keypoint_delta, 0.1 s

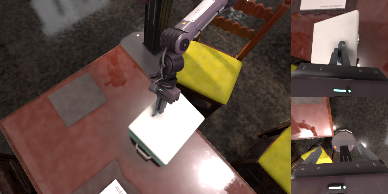R -213 627 749, 0 100 0, -64 0 77, 110. L 83 746 239, -12 85 -51, -69 30 66, 10. Camera 997, 3 93 36, 100 -3 0

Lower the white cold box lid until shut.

R500500500500500500500500500 L493528507505497494492503507
